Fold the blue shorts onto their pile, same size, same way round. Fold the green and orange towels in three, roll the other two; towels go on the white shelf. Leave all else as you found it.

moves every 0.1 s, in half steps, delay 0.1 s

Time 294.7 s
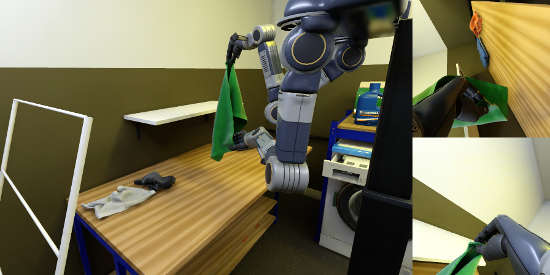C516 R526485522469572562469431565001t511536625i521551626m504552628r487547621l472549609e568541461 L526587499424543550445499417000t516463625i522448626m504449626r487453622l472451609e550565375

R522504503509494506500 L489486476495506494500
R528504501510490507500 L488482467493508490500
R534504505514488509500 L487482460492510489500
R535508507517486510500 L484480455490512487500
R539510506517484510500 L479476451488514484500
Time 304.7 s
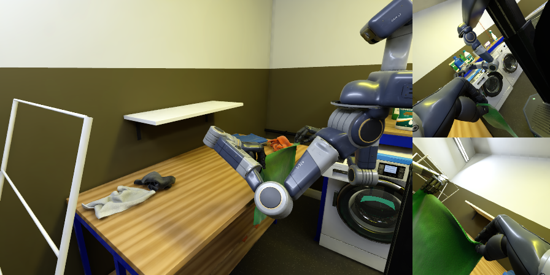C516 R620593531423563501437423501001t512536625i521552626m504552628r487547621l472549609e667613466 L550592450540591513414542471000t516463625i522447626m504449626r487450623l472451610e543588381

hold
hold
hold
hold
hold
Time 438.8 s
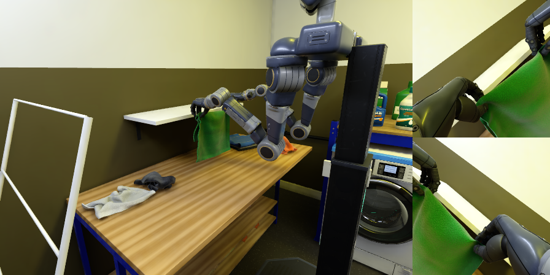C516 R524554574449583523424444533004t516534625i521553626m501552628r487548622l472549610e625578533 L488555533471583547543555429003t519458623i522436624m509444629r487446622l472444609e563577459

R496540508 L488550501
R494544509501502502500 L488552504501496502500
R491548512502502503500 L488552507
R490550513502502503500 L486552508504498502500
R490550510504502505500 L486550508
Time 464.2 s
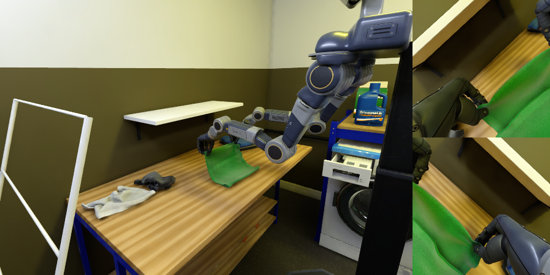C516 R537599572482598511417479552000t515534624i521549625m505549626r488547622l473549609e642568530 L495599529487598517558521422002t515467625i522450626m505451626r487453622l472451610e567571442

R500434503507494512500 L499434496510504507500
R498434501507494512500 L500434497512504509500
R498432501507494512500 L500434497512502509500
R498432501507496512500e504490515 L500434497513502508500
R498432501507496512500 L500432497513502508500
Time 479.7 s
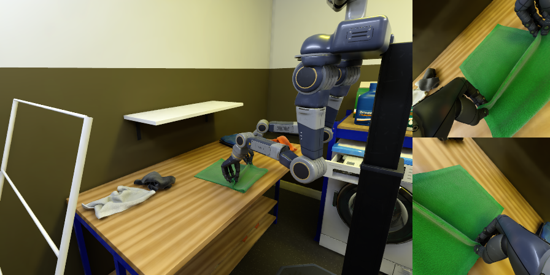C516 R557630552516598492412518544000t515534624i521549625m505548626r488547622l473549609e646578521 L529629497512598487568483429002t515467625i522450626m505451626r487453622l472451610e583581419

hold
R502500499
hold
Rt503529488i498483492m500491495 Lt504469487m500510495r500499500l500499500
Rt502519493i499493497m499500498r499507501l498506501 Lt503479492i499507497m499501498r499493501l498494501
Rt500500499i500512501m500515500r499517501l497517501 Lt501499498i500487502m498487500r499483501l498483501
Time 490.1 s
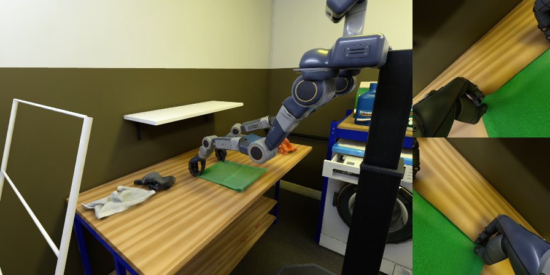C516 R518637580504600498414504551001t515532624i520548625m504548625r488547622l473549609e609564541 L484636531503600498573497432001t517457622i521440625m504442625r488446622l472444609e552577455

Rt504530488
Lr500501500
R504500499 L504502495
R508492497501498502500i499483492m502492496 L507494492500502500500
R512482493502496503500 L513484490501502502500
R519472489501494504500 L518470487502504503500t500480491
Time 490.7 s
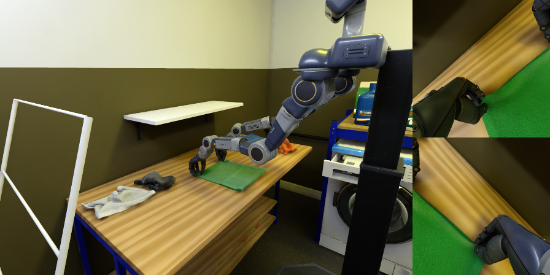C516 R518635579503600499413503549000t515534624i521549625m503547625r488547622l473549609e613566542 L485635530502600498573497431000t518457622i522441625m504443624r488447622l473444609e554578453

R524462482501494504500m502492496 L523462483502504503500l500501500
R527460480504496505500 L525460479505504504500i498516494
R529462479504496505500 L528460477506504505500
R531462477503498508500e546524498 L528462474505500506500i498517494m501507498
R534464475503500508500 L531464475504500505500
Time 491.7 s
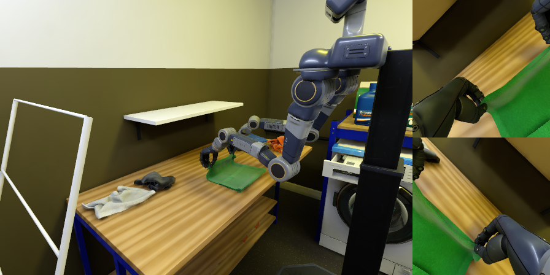C516 R535618567489599505412488545000t516534624i521549625m506548626r488547622l473549609e639582533 L501618518491599508570512430000t517457622i520441626m504443625r488448622l473446609e571589435

R541490467504500509500 L542488466506500505500r500501500
R542492466503500508500 L542492466506500505500
R542494466503500508500 L543494468508500507500
R542498466504500509500 L543498468508500507500
R543504468506500508500 L542502469506500508500
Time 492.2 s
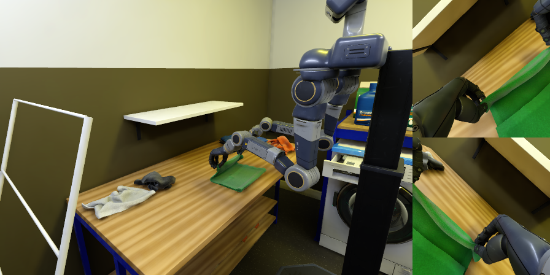C516 R546616558481598509413478545000t516534624i521549625m506548626r488547622l473549609e650589515 L513616509485598515569521431000t519456622i523440626m504445624r488449622l473446609e583591421

R543506468506500508500 L542506469506500508500
R542508469504500509500 L541510467508500507500
R541512467504500509500 L541512467508500507500
R541514467504500509500 L541514467508500507500
R540516470504500509500 L540516470508500507500
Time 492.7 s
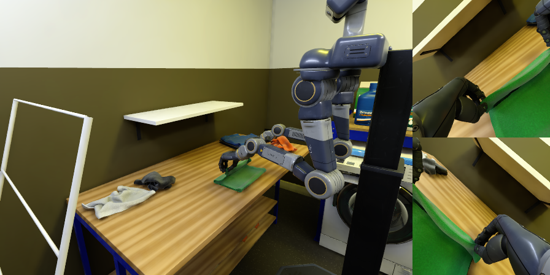C516 R557619550472595514416469544000t516534624i521549625m506548626r488547622l473549609e656589487 L524619500478595522567531433000t519456622i523440626m504445624r488449622l473446609e594588405

R539518471504500509500 L539518471506500508500
R534520472504500509500e514476432 L534522472506500508500
R532522476504500509500e518478450 L529522476508500507500
R524520482505500506500 L526518481506500505500
R519514489504500505500 L519512489504500505500
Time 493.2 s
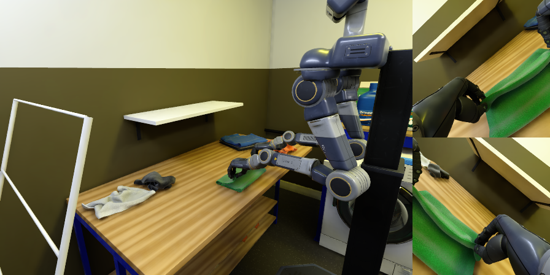C516 R566624543464592518419460542000t516534624i521549625m506548626r488547622l473549609e661584471 L532624494472592528565540435000t519456622i523440626m504445624r488449622l473446609e604582395

R511506494 L509506496
Lm501506498
hold
L502500499
Ll500501500
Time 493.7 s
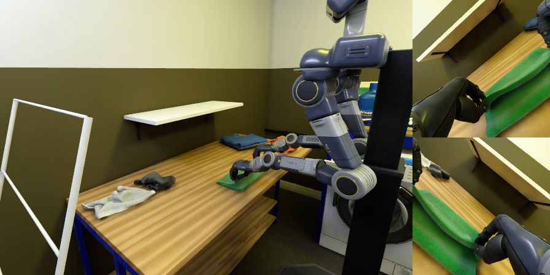C516 R567625542463591519419459542000t516534624i521549625m506548626r488547622l473549609e662583470 L533625493471591529565541436000t519456622i523440626m504445625r488449622l473446609e606581395

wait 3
R500500500
R502502499499500498500 L502500499
R503504498499500496500 L503502498498502497500
R505506496498500494500 L503506498495502494500
R505510496496500491500 L503508498492500493500
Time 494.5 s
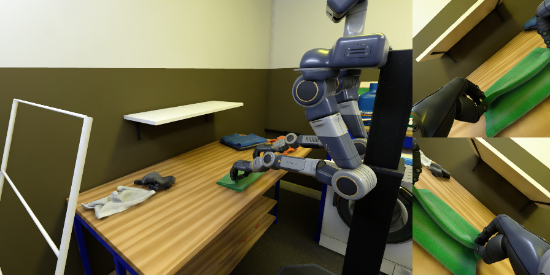C516 R567626542466592518418461542000t516534624i521549625m506548626r488547622l473549609e661583470 L534626493473592528565539434000t519456622i523440626m504445625r488449622l473447609e604582395

R506512495494500489500 L505512496492498493500
R506514495494500489500 L508510497492500493500m500506497
R506512495494500492500 L508510497492500493500
R505508496495500494500 L505506496495500494500
R505506496 L503504498496500495500
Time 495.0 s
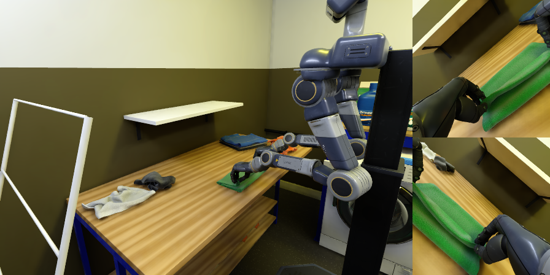C516 R569629541474596513415471544000t516534624i521549625m506548626r488547622l473549609e659583470 L535629492479596521568530433000t519456622i523440626m504445624r488449622l473447609e602583395

hold
hold
hold
Rt502525490i498486494m499493496r499502500l499502500 Lt499483492i498515494m501504498r500498500l499498500
Rt501510496i500503500m498506499r499508500l498511501 Lt498498499i498504498m500495500r499491500l498490501
Rt499493500i500517501m499516500r499518500l498518501 Lt497516502i498492499m500486501r500483500l499483501
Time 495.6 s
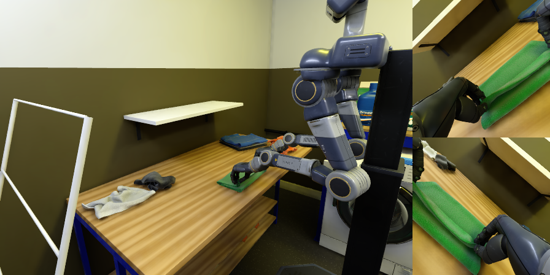C516 R569630541475596513415472544000t516535624i524548625m504549625r487550622l472552610e659583470 L535629492480596520568528432000t518456622i522440626m504444624r488446622l472443610e601583396

Rt499486501i498524501m500519500r500519500l500521500 Lt497523503i499488500m500484501r500482500l499484500
Rt499483502i499521499m500516500r501512499 Lt498523502i500488500m500487501l501489499
Rt500491501i499511499m500511500r501510500l501508499 Lt499511501i500494500m500495500l501494499
Rt500498500i499503499m500505500 Lt500503500
Rr500504500l501502500 Lt500499500
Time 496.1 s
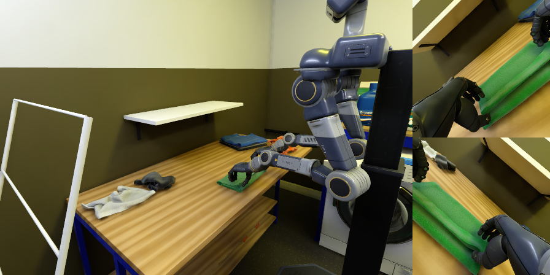C516 R569630541475596513415472544037t515521625i521573625m504572625r488572622l472574609e659583470 L535629492480596520568528432038t515480625i521427625m504428625r487428622l472425609e601583396

Ri500499500
hold
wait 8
R506500495498500494500 L508500497495500496500
R513500490494500489500 L514502492491500492500
R519500486491500484500e505502504 L521500485488500487500
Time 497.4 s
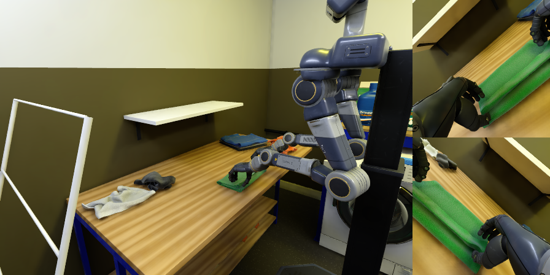C516 R570630540479597511414476545036t515521624i521572625m504572625r488573621l473575609e658583469 L536630491483597517569523431037t515479624i521427625m504428625r487428622l472425609e601583396

R525500479490500480500e508502504 L526500478485500484500
R534498475491500482500e511496494 L534498475485502486500
R537498470492502486500e516492485 L537498473487504490500
R529492476494502489500e513492488 L531494477491504492500
R516486485497502492500 L520488487495504494500
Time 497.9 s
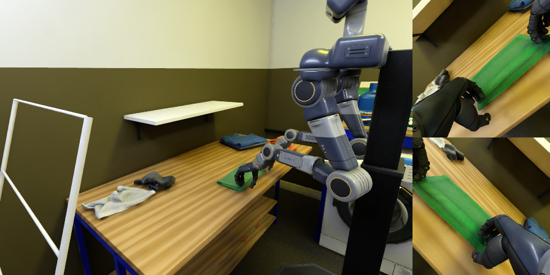C516 R579630533493600503412493547036t515521624i521572625m504572625r488573621l473575609e662582468 L545629484495600505569507428036t515479624i521427625m504428625r487428622l472425609e601582393

R504476495498502494500 L507476500496504495500
R494468499 L499468506496504498500
R490464503499500498500 L496468508
R491470502 L495474506500502500500
R497482500 L498484504
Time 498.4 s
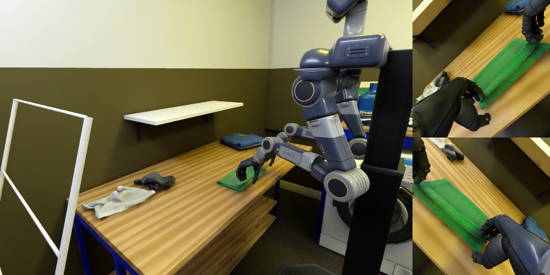C516 R578622533497600502412496548036t515521624i521572625m504572625r488573621l473575609e661584471 L545622485497600503567504426036t515479624i521427625m504428625r487428622l472425609e599583395

hold
hold
hold
R495490504t500505500i500495500m500495500r500495500l500496500 L496490505500502500500t500495500i500505500m500505500r500506500l500505500
R489480506500498500500 L493482510
R484472509t500505500i500495500m500495500r500495500l500496500 L486478515500504500500t500495500i500505500m500505500r500506500l500505500
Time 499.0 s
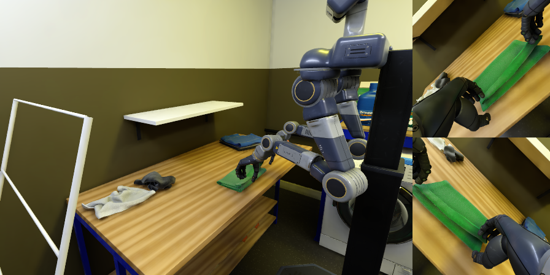C516 R577620533497600502412496547030t515524624i521569625m504569625r488570622l473573610e660585474 L544620486497600503566504425031t515476625i521430625m504430625r487431622l472428609e598584397

R478472511500498500500t500504500i500495500m500495500r500495500l500495500 L483478520500506500500t500495500i500505500m500505500r500506500l500505500
R471482519500496500500t500504500i500495500m500495500r500495500l500495500 L476486525t500496500i500505500m500505500r500506500l500505500
R467494522500496500500t500504500i500495500m500495500r500495500l500495500 L473496530500504500500t500495500i500505500m500505500r500506500l500505500
R462502526500496500500t500504500i500495500m500495500r500495500l500494500 L466502535500506500500t500496500i500505500m500505500r500506500l500505500
R459508528498496501500t500504500i500495500m500495500r500495500l500494500 L465508536500506500500t500495500i500505500m500505500l500505500
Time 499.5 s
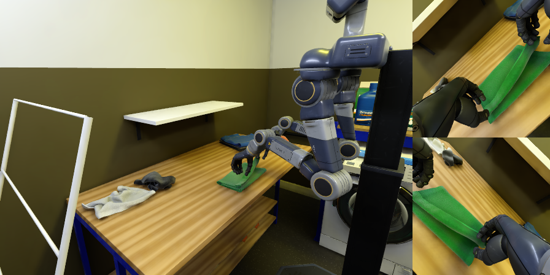C516 R569615538497600502411496545016t515530624i521561625m504561625r488562622l472565610e657590490 L538617493498600503563504422016t515469625i521438626m504438625r487440622l472436609e592588407

R463512527498496501500t500504500i500495500m500495500r500495500l500494500 L468512534500504500500t500495500i500506500m500505500l500505500
R469514523501496502500t500505500 L471514529500504500500t500497500i500502500m500501500
R478520514501496502500t500501500i500499500m499500500r500496500l500496500 L478520521t500493498i500504499m500503499
R485528506501496502500t500507498i500495499m500498499r500499500l500499500 L487526512t500498500i500501500m500501500
R491540502t500502500i500499500m500499500 L494534509t500492497i500505498m500503499
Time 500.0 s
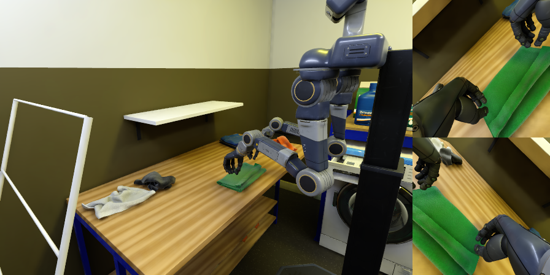C516 R560620544497600501409496541005t515536624i521556626m504556625r488556622l472557610e654591503 L530622501498600502560503420002t515461624i521444625m504444625r487444622l472442609e586590415

R496548501500498500500t500507498i500497499m500498499 L496540508t501486495i499508497m500504498
R498546501t500499501i500502500m500501500 L498542504t500502501i500499500m500499500
R500540500 L500540500m500498501
R502532499m500501501 L502532499
R502522499t500499500 L502522499i500499501
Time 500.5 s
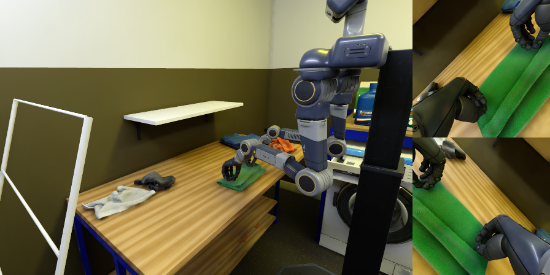C516 R559632545497600501408497540002t515538624i521555625m504556625r488556622l472558610e654591501 L529633503498600502560503420001t515461624i521445625m504444625r487444622l472442609e587590415

R502512499 L502510499
Lt500501500
hold
L502502499t500502500
R502500499
R498496501501500502500t499499501i500501501 L502496496504500502500i500499500
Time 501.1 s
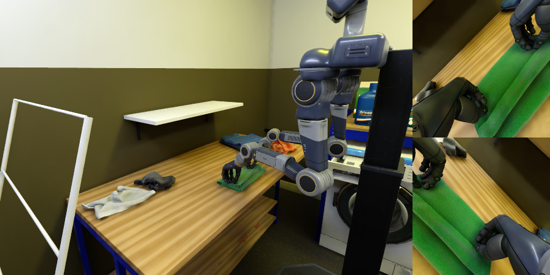C516 R559634545496600501408496540002t515538624i521555625m504556625r488556622l472558610e654591501 L529634503498600503560503420002t515462624i521445625m504444625r487444622l472442609e587590415

R495492504502500506500 L504492495505500504500i500498500
R497492502502500506500 L507494492505500504500m500499501
R505496496502500503500 L511494492t499502501i500499500
R514498489502500503500 L518496487502500503500t500501501
R521498485501500504500 L523498481502500503500t500499500i500501500m500501499
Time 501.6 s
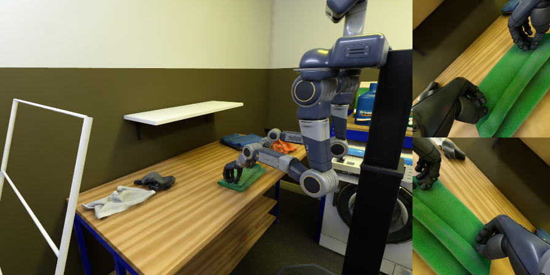C516 R559633545493600503409492540003t515538625i521556626m504556625r488556622l472558610e655590497 L531633501495600506560508421005t515463625i521443625m504443626r487444622l472442609e590589410

R526498481501500504500t500500499i500500499 L526498478504500502500t500499500
R527498480502500503500 L527498480
R525498479e502490446 L524498482501500502500
R524500482e501490454 L520498483
R521498485 L516496485
